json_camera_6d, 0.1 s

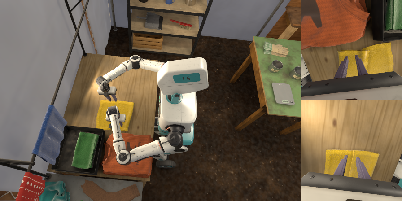R -300 -6 1596, 14 47 87, 99 1 -17, 35. L -239 182 1516, 1 45 90, -100 -7 4, 29. Base. Camera 2304, 6 -45 -89
{"right": {"position": [-0.300, -0.006, 1.596], "rotation": [0.090, -0.883, 0.460, 0.986, 0.014, -0.167], "gripper": 0.035}, "left": {"position": [-0.239, 0.182, 1.516], "rotation": [-0.085, 0.892, -0.444, -0.996, -0.073, 0.043], "gripper": 0.029}, "base": [0.000, 0.000, 0.000]}

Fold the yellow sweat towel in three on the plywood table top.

{"right": {"position": [-0.300, -0.006, 1.596], "rotation": [0.090, -0.884, 0.459, 0.986, 0.014, -0.166], "gripper": 0.035}, "left": {"position": [-0.223, 0.186, 1.524], "rotation": [-0.085, 0.891, -0.446, -0.996, -0.082, 0.026], "gripper": 0.029}, "base": [0.000, 0.000, 0.000]}
